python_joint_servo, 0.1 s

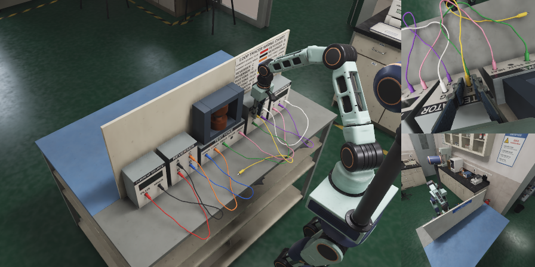R joints 34 45 28 89 -25 48 5, 583 -144 961, 7 0 -100, 4 100 1, 24. Torso joints 423. Base. Camera -149 966 2096, 51 -50 -70, -70 -72 0
arm.servo_j([0.594, 0.784, 0.483, 1.554, -0.428, 0.840, 0.079])
arm.gripper.move(0.024)
torso.move(0.423)
base.move(0.000, 0.000, 0.000)

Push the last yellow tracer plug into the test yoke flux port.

arm.servo_j([0.618, 0.719, 0.512, 1.606, -0.412, 0.856, 0.040])
